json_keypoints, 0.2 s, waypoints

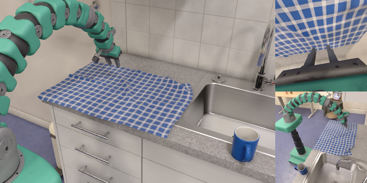R 826 131 87, 47 6 -88, -11 99 1, 36. Camera -257 -625 713, 74 43 -51, 49 -87 -1
{"arm": {"points": [769.4, 123.6, 192.7, 829.2, 103.3, 87.0, 823.3, 158.6, 87.7]}}

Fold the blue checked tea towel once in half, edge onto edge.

{"arm": {"points": [740.2, 78.5, 193.4, 797.9, 58.0, 86.6, 792.3, 113.4, 87.4]}}
